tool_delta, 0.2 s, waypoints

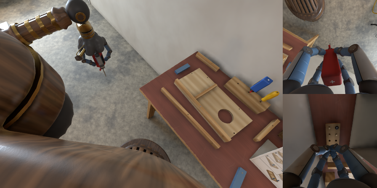R 959 762 68, 1 100 0, -98 1 20, 3, tips 0 -11 179, 12 0 179, 0 12 179, -11 0 180. L -233 592 498, 1 100 0, -90 0 -43, 48, tips 0 32 178, 28 -4 176, -7 -35 178, -39 4 178. Base. Camera 877, 0 89 45, 100 0 0

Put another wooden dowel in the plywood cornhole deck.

R481535476499500513497t500505498i493500496m500493496r507500496 L500500499500500500485t501474487i467501479m503537478r541502477 B500500500
